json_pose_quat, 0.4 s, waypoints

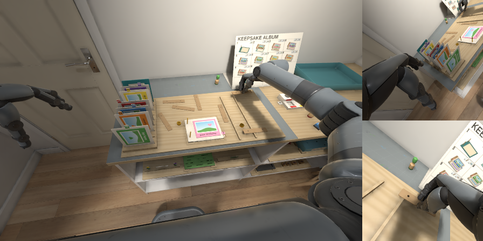R 705 -460 57, -1 7 -100, 100 5 -1, 6, tips 16 35 124, 24 55 124, 6 59 125, -14 43 56. L 373 294 307, 0 1 -100, -94 34 0, 96, tips 17 13 122, 29 -106 123, 6 -107 125, -18 -107 121. Base. Head -8 52. Camera 125 -10 574, 61 -9 -79, -14 -99 0
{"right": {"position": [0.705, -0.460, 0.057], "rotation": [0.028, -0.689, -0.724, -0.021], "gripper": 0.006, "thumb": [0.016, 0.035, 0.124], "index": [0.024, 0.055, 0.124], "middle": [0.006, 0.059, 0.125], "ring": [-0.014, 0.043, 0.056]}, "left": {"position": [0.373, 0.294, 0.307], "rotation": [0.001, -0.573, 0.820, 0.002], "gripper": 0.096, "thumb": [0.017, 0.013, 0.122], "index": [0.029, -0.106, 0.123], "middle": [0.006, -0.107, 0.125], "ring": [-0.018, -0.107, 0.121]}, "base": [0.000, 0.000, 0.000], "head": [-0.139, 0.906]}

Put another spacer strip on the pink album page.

{"right": {"position": [0.654, -0.384, 0.098], "rotation": [0.024, -0.533, -0.846, -0.009], "gripper": 0.000, "thumb": [0.017, 0.047, 0.120], "index": [0.024, 0.050, 0.123], "middle": [0.006, 0.053, 0.123], "ring": [-0.013, 0.043, 0.056]}, "left": {"position": [0.372, 0.294, 0.307]}}
